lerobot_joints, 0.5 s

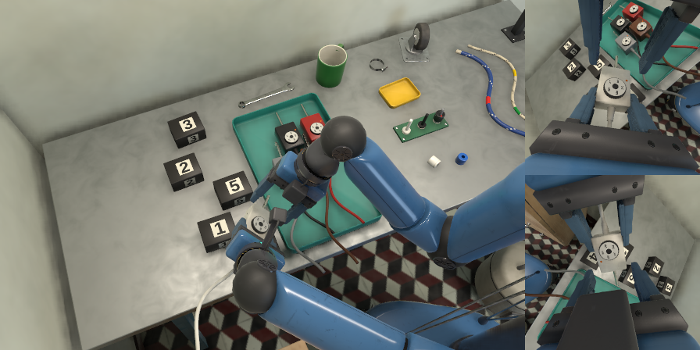R joints 47 2 133 21 -109 -81, 402 -444 215, 52 -5 -85, 60 -68 41, 67. L joints -49 56 35 36 -71 77, 456 -407 195, -20 -63 -75, -60 68 -41, 54. Torso joints 703. Camera 555 -101 1033, -17 -44 -88, -93 37 0
{"right_j1.pos": 46.5, "right_j2.pos": 1.8, "right_j3.pos": 133.5, "right_j4.pos": 21.3, "right_j5.pos": -109.1, "right_j6.pos": -80.6, "right_grip.pos": 71, "left_j1.pos": -49.0, "left_j2.pos": 56.2, "left_j3.pos": 34.6, "left_j4.pos": 36.3, "left_j5.pos": -70.6, "left_j6.pos": 76.6, "left_grip.pos": 58, "t1.pos": 702.6}

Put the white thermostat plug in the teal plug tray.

{"right_j1.pos": 44.3, "right_j2.pos": 0.5, "right_j3.pos": 127.0, "right_j4.pos": 19.5, "right_j5.pos": -101.2, "right_j6.pos": -81.9, "right_grip.pos": 71, "left_j1.pos": -49.1, "left_j2.pos": 55.9, "left_j3.pos": 35.4, "left_j4.pos": 36.3, "left_j5.pos": -70.8, "left_j6.pos": 76.9, "left_grip.pos": 47, "t1.pos": 702.7}
